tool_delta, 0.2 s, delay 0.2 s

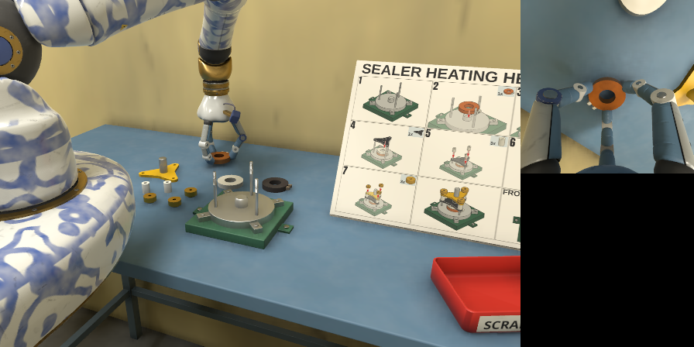R -101 382 1015, 0 100 0, -100 0 -2, 48, tips 0 -32 146, 28 16 146, -29 16 146. Base. Camera 404, 0 39 92, 100 0 0

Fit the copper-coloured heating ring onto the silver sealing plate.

R500500449500499500486t500509497i489493497m510494497 B500500500
